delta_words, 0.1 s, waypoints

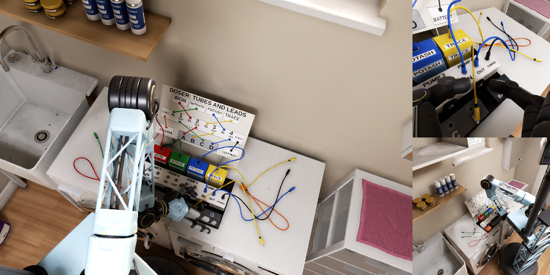R 32 1278 396, 75 56 35, 48 -8 -88, 29, tips 0 -30 157, 30 125 157, 0 22 160, -30 125 157. Base. Camera 1401, 4 88 48, 100 -5 0

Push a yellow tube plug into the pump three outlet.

R left 7 down 7 near 2 tipnear 8 ccw 1 tipleft 12 close 8t500505501i500501500m500496500r500499501 B500500500
